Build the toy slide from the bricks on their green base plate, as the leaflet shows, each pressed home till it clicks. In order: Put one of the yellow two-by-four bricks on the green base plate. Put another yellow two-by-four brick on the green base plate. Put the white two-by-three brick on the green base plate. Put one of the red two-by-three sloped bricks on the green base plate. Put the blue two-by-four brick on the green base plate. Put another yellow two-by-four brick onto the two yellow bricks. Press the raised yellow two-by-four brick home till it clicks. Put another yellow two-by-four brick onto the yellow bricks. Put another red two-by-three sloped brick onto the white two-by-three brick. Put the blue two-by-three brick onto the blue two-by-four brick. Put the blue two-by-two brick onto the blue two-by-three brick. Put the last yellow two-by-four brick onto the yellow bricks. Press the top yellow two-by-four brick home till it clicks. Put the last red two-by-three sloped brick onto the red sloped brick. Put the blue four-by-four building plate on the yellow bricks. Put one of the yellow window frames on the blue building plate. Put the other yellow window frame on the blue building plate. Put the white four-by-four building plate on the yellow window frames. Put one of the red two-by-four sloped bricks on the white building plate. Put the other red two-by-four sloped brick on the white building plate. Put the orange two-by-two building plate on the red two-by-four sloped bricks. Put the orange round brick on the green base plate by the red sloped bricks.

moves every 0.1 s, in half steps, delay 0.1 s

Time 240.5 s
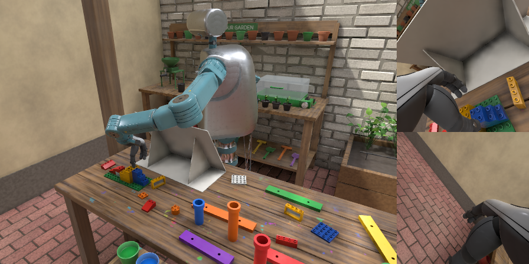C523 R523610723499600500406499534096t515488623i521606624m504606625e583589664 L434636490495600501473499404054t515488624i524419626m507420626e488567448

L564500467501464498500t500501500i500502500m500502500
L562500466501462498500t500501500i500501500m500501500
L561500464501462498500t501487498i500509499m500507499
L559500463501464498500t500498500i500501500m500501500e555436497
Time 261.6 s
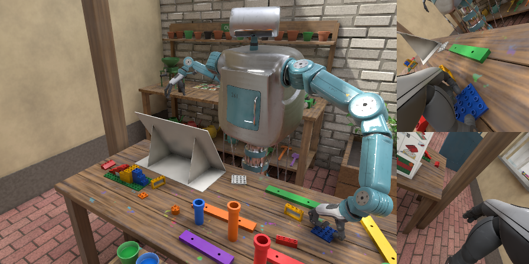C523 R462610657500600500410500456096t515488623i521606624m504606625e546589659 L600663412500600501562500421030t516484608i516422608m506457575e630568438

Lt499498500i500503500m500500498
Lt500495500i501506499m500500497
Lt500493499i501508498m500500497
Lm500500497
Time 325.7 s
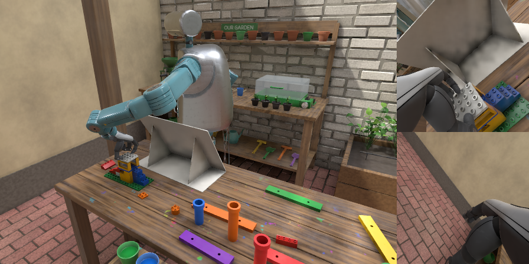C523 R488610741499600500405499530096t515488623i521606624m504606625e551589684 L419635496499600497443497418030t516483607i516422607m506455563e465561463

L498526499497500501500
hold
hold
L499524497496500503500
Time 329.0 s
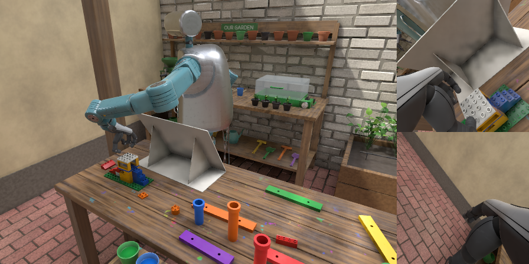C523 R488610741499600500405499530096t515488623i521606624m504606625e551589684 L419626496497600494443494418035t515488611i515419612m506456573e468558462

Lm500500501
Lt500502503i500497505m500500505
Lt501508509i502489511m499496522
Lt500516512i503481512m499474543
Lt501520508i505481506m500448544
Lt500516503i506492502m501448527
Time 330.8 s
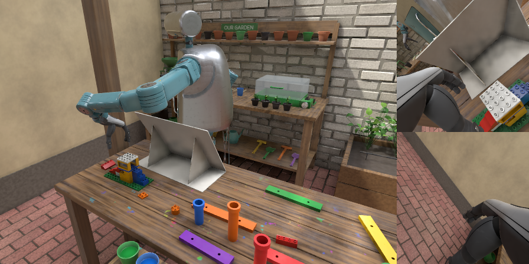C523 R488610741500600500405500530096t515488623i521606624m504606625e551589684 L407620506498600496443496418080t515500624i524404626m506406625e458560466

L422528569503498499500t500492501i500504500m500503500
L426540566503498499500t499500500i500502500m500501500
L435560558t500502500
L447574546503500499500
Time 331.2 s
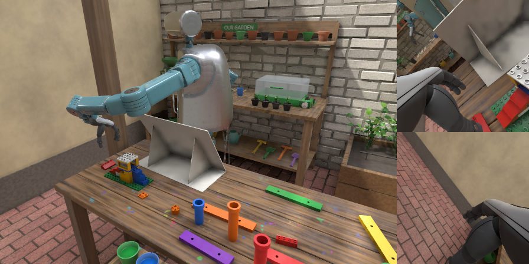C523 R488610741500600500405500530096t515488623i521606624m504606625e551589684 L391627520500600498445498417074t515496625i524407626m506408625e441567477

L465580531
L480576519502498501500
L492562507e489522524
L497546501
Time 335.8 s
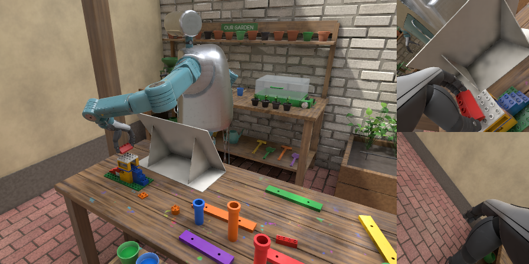C523 R488610741500600500405500530096t515488623i521606624m504606625e551589684 L419623497499600500445500416057t516490625i523418625m506418625e466559463

L517522486
L505518496
L503510499
L500504500
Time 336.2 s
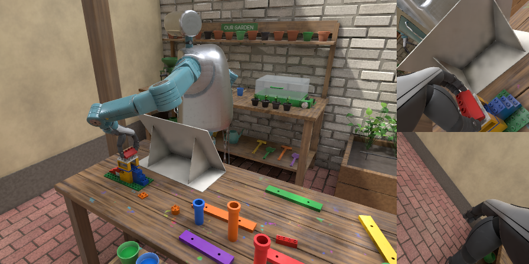C523 R488610741500600500405500530096t515488623i521606624m504606625e551589684 L422627495500600500445500416057t516490625i523418625m506418625e471557462

hold
hold
hold
L499502502498500499500
L501504503t502459489
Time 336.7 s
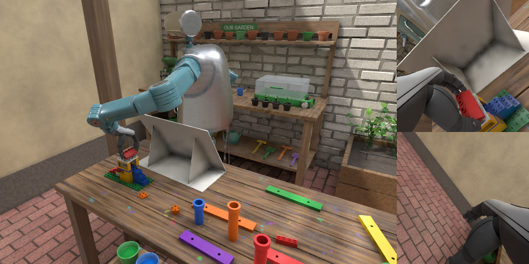C523 R488610741500600500405500530096t515488623i521606624m504606625e551589684 L422627495500600500445500416057t516490625i523418625m506418625e470557462

L502508501498502499500
L500512500
L500512500500500500500
L500508500
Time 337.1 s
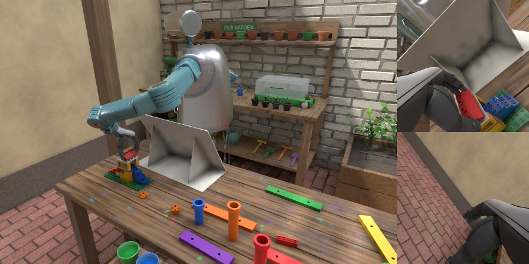C523 R488610741500600500405500530096t515488623i521606624m504606625e551589684 L422629495500600499444500417057t515490624i523418625m506418625e470558462

L500504500
L499502502
L500502500
L503502499
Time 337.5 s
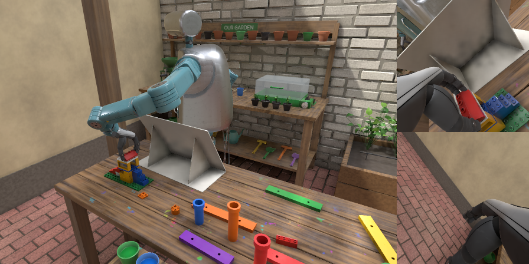C523 R488610741500600500405500530096t515488623i521606624m504606625e551589684 L422630495500600499445500417057t515490624i523418625m506418625e469558462

L501502498
L499504497
L498508499
L498514499
L498522499
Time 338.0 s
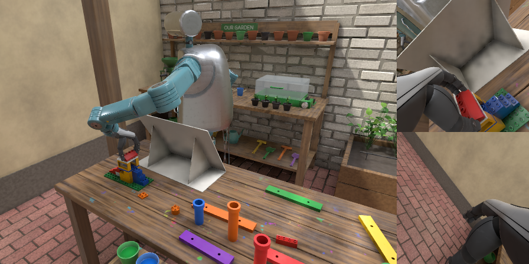C523 R488610741500600500405500530096t515488623i521606624m504606625e551589684 L422630495500600499445500417057t515490624i523418625m506418625e469559462

L499526497
L499524497
hold
hold
R497496498501500498500 L497524496502500501500
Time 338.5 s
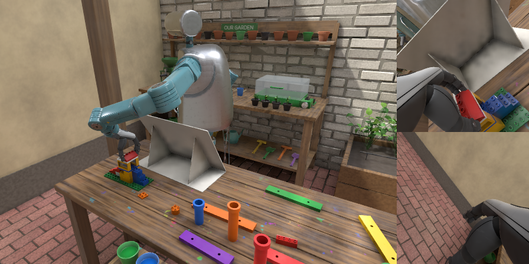C523 R488610741500600500405500530096t515488623i521606624m504606625e551589684 L423631495500600500445500417057t515491624i523419625m506419624e469559462

L496526495501500503500
R497496498 L497526496
L498526499497500496500
L498526499497500494500
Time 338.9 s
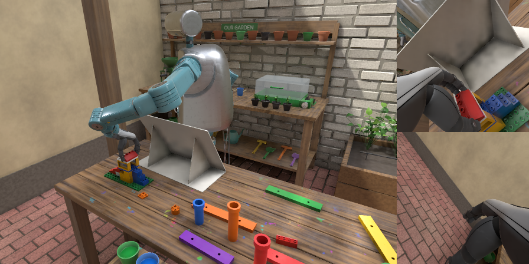C523 R488610741500600500405500530096t515488623i521606624m504606625e551589684 L423631495499600500445499417057t515490624i523419625m506419624e470559462

L497524498
L497518496
L497512496501500503500
L497508496
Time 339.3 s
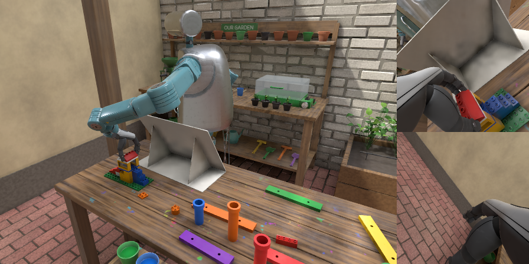C523 R488610741500600500405500530096t515488623i521606624m504606625e551589684 L423631495501600499445500417057t515491624i523419625m506419624e468559462

L497502496t502467494i499516498m500516497
Lt501489500i500505500m500506500
Lt500501500i500499500m500500499
Lt500501500i500499500m500499500
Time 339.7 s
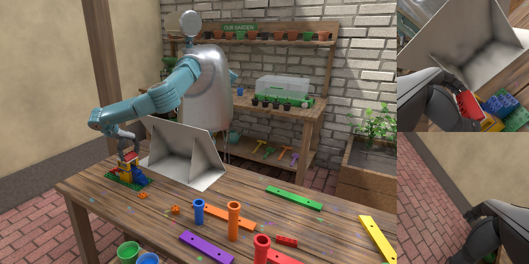C523 R488610741500600500405500530096t515488623i521606624m504606625e551589684 L422631495500600499445500417058t515491624i524418625m506418625e469559462

Lt500501500i500498500m500498500
Lt500501500i500498500m500498500
Lt500505500i500495500m500495500
Lt500506500i500492500m500492500
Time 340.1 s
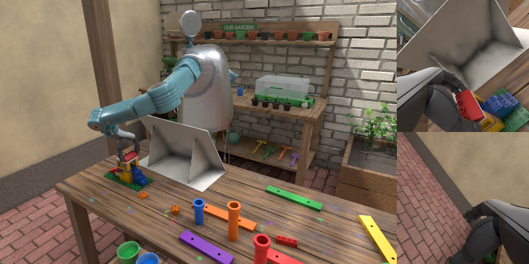C523 R488610741500600500405500530096t515488623i521606624m504606625e551589684 L422631495500600499445500416063t515494624i524416625m506416625e469559462

Lt500503500i500495500m500494501
Li500499500m500498500
L500496500t500498500m500501500
L500480500
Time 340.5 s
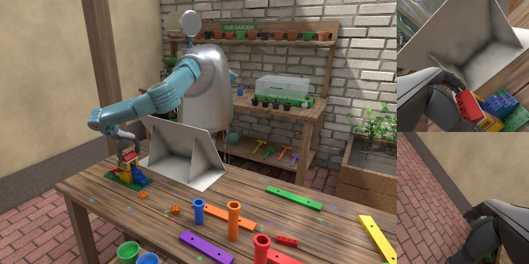C523 R488610741500600500405500530096t515488623i521606624m504606625e551589684 L422631494500600499445499416074t515498624i524410625m506409625e469559462

L500462500
L500446500
L500438500t500502500i500497500m500498500
L500440500
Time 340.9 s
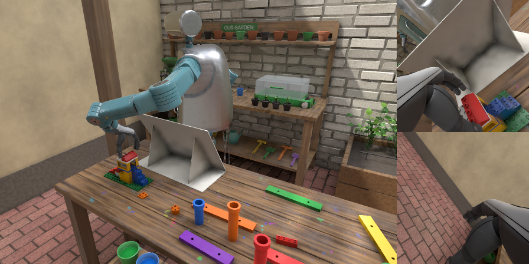C523 R488610741500600500405500530096t515488623i521606624m504606625e551589684 L422624494500600499445499416072t515497624i524410625m506410625e471557462

L500450500503500499500i500498500
L500470500
hold
L500500500
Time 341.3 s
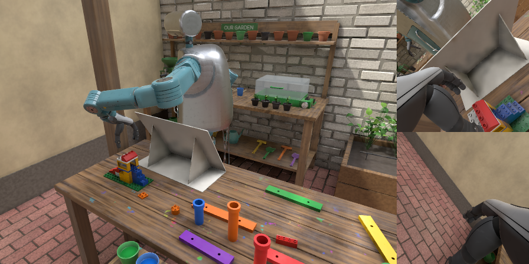C523 R488610741500600500405500530096t515488623i521606624m504606625e551589684 L422614495500600500445500417076t515498624i524408625m506408625e472555461

hold
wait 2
B500500501
B496503506
B488508516
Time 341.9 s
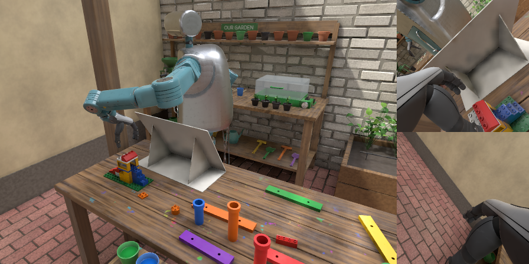C523 R488610741500600500405500530096t515488623i521606624m504606625e551589684 L423614494500600500445500416076t515498624i524408625m506408625e473555461

R502498497502500501500 B479514528
B470519539
B463523549
B457526557
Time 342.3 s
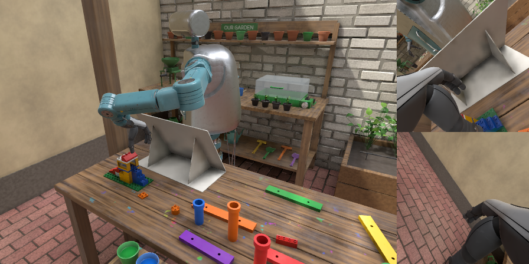C523 R484610732500600501402500521096t515488623i521606624m504606625e552589682 L442614480500600500453500412076t515498624i524408625m506408625e491555453

B451529565
B447532570
B444533574
B442534576
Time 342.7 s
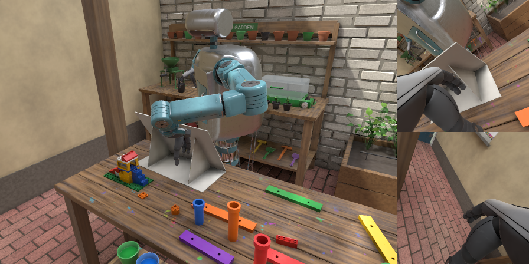C523 R479610711500600501400500501096t515488623i521606624m504606625e555589676 L489614456500600500472501404076t515499624i524408625m506408625e539555440

B441534577
B443533575
B446532571
B450530566
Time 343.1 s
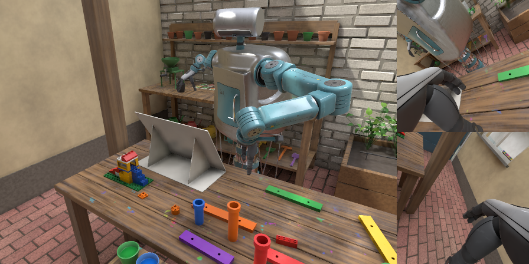C523 R478610687500600501403500478096t515488623i521606624m504606625e560589671 L547614441500600501495501400076t515499624i524408625m506408625e599555437

B455527559
B462523551
B469519542
B477514532
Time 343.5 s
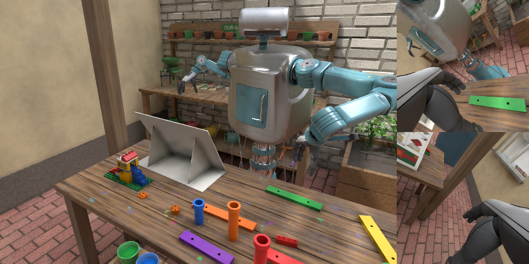C523 R482610670500600501408500461096t515488623i521606624m504606625e566589667 L591614439500600501512501401076t515499624i524408625m506408625e647555445

B486509520
B494504508
hold
hold
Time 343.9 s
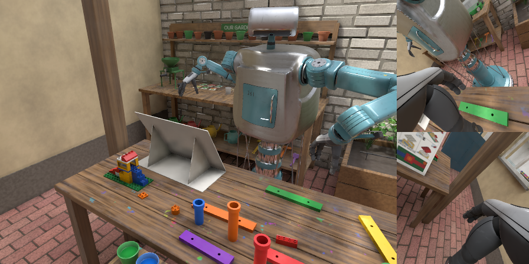C523 R483610665500600501410500457096t515488623i521606624m504606625e568589666 L604614440500600500517501401076t515499624i524408625m506408625e663555450

hold
hold
L481510481500486500500
L461522462500472500500
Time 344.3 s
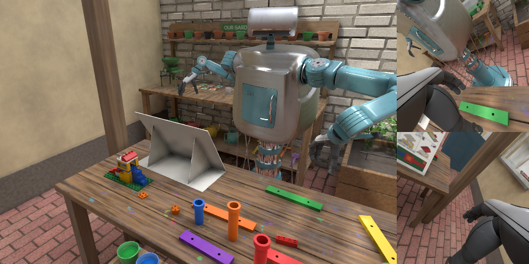C523 R483610665500600501410500457096t515488623i521606624m504606625e567589666 L603614440500600500518500402076t515499624i524408625m506408625e663555450

L448530449500464500500
L445532446500462500500
L445532444498462501500
L445534444498460501500
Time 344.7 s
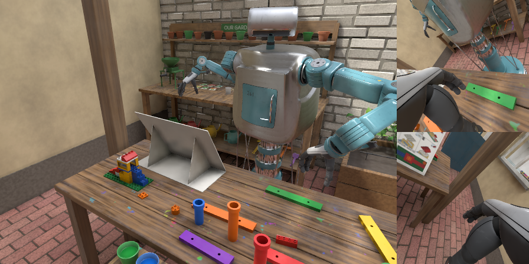C523 R483610665500600501410500457096t515488623i521606624m504606625e567589666 L592620429500600501543501410076t515499624i524408625m506408625e656559446

L445534444498460501500
L445536446498460501500
L446538448498460501500
L446542448498460501500
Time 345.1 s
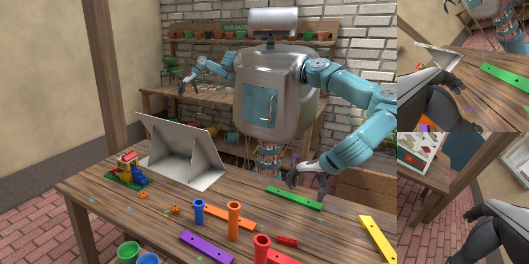C523 R483610665500600501410500457096t515488623i521606624m504606625e567589666 L581628418500600501567501425076t515499624i524408625m506408625e646565443

L448544447497462499500
L451548450497462499500e450520495
L455552456498462501500
L463554461498464501500
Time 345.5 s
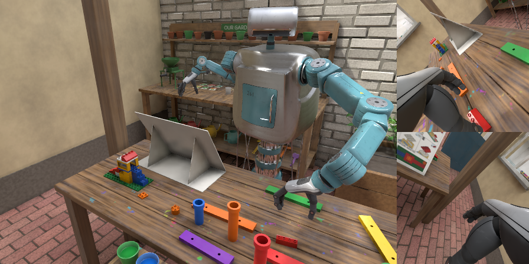C523 R483610665500600501410500457096t515488623i521606624m504606625e567589666 L570637407500600501585500447076t515499624i524408625m506408625e635571442

L475552474498472501500
L488544489498484501500
L497528497498492501500
L500514500
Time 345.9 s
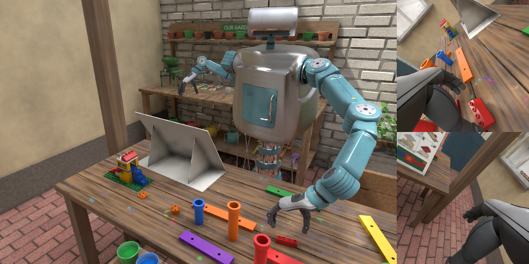C523 R483610665500600501410500457096t515488623i521606624m504606625e567589666 L566647403500600500593500462076t515499624i524408625m506408625e628576442

hold
hold
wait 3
L498500501
hold
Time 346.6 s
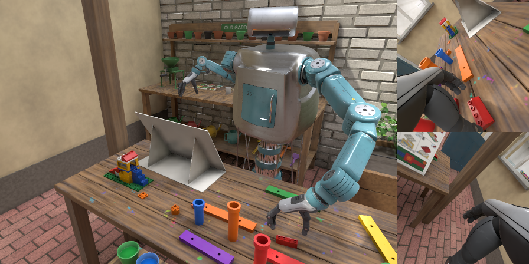C523 R483610665500600501410500457096t515488623i521606624m504606625e567589666 L566648403500600500593500463076t515499624i524408625m506408625e628577443

hold
hold
L500518500
L499534498
L499544498
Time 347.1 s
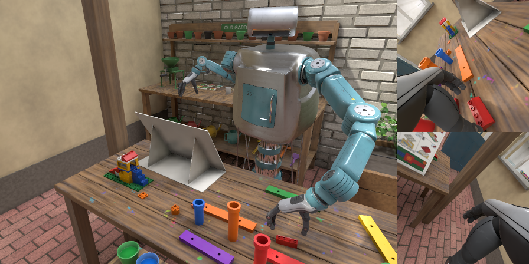C523 R483610665500600501410500457096t515488623i521606624m504606625e567589666 L566649403500600500593500463076t515499624i524408625m506408625e627577443

L500542500
L500534500
L500524500
L502514499
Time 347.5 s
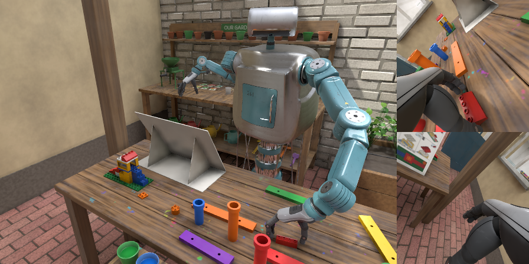C523 R483610665500600501410500457096t515488623i521606624m504606625e567589666 L566658402500600500593500463076t515499624i524408625m506408625e622582444

hold
L500500500
Lt500496500i500503500m500503500
Lt500494500i500506500m500505500
Lt500494500m500505500
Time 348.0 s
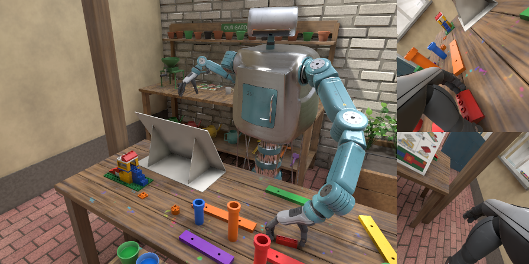C523 R483610665500600501410500457096t515488623i521606624m504606625e567589666 L566660403500600500593500463075t515498624i524408625m506409625e621583445

Lt500494500i500506500m500505500
Lt500495500i500506500m500505500
Lt500495500i500505500m500505500
Lt500499500i500501500m500500501
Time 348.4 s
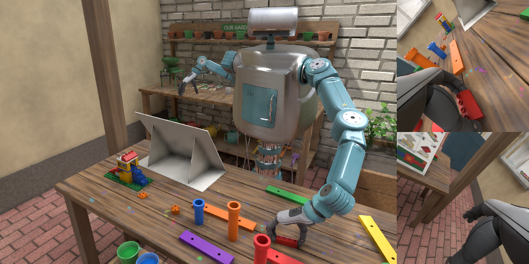C523 R483610665500600501410500457096t515488623i521606624m504606625e567589666 L566660402500600500593500463062t515492624i524415625m506415625e621583445

Lt501484499i500507500m500506499
Lt502468495i499515499m500513497
Lt503458490i498521497m500520495
L500496500
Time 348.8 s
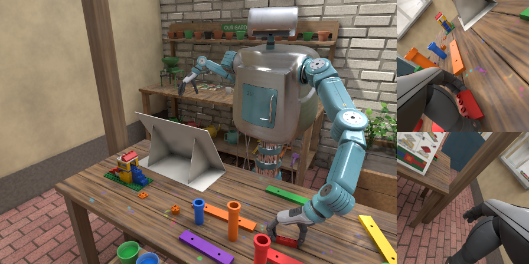C523 R483610665500600501410500457096t515488623i521606624m504606625e567589666 L566660402500600500593500463058t515489624i524417625m506416625e621583445

L500476500t504459489i498523496m499521495
L499450498
L500426500e541456485
L500412500
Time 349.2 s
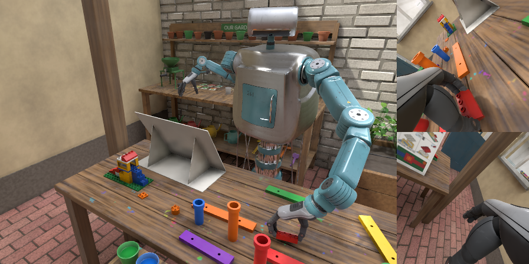C523 R483610665500600501410500457096t515488623i521606624m504606625e567589666 L566653402500600500593500463057t515489625i524417625m506416625e624580444

L500402500
L500400500
L500402500
L500408500
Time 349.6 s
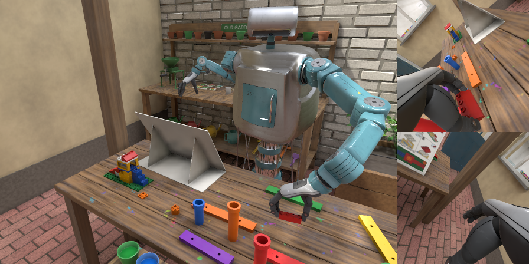C523 R483610665500600501410500457096t515488623i521606624m504606625e568589666 L566632402500600499593500463057t515489625i524417625m506417625e633570441

L500418500
L500432500
L498462501
L500488500
